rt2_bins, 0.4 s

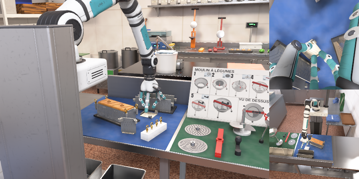R 603 -118 80, 0 -1 -100, 14 99 -1, 26, tips 0 -21 147, 113 -36 129, 13 17 147, -13 17 147, -113 -37 129. Base. Camera -588 -529 552, 88 37 -29, 38 -92 -2

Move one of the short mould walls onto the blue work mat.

0 127 129 121 128 128 127 212 128 128 128 128 128 128 128 128 128 128 128 128 128 128 128 128 128 128
